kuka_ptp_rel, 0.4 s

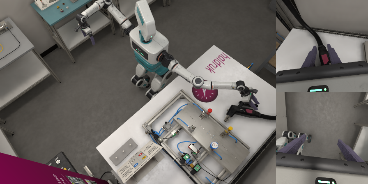R joints -6 124 20 93 -55 98 -167, 379 -441 263, 0 0 -100, 0 -100 0, 128. L joints 112 90 52 41 121 55 -23, -206 975 173, -24 71 -66, 94 35 3, 42. Torso joints 316. Base. Camera 836 865 1740, -26 -36 -90, -74 67 -6

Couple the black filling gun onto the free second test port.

R: PTP_REL {A1 0.08, A2 -0.05, A3 -0.03, A4 0.03, A5 -0.02, A6 0.02, A7 0.00}
L: PTP_REL {A1 10.92, A2 -3.96, A3 14.39, A4 11.71, A5 -9.35, A6 -20.12, A7 -12.54}
